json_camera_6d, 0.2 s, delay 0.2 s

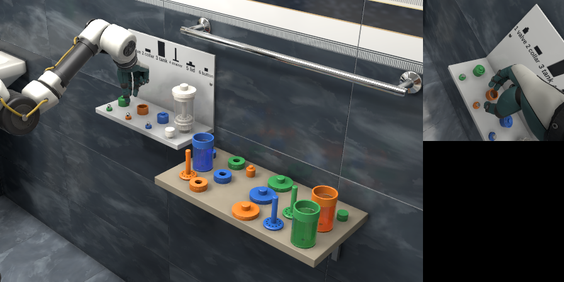R -235 -131 1618, 0 87 49, 15 -48 86, 33, tips 15 23 124, 24 71 125, 6 71 125, -10 40 66, -22 39 59. Base. Camera 760, 2 -89 -46
{"arm": {"position": [-0.235, -0.131, 1.618], "rotation": [-0.989, -0.074, 0.128, 0.148, -0.480, 0.865], "gripper": 0.033, "thumb": [0.015, 0.023, 0.124], "index": [0.024, 0.071, 0.125], "middle": [0.006, 0.071, 0.125], "ring": [-0.010, 0.040, 0.066], "little": [-0.022, 0.039, 0.059]}, "base": [0.000, 0.000, 0.000]}

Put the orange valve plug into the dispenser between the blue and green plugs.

{"arm": {"position": [-0.193, -0.095, 1.531], "rotation": [-0.922, -0.185, 0.341, 0.388, -0.437, 0.812], "gripper": 0.034, "thumb": [0.015, 0.022, 0.124], "index": [0.024, 0.071, 0.125], "middle": [0.006, 0.071, 0.125], "ring": [-0.010, 0.040, 0.065], "little": [-0.021, 0.039, 0.059]}, "base": [0.000, 0.000, 0.000]}
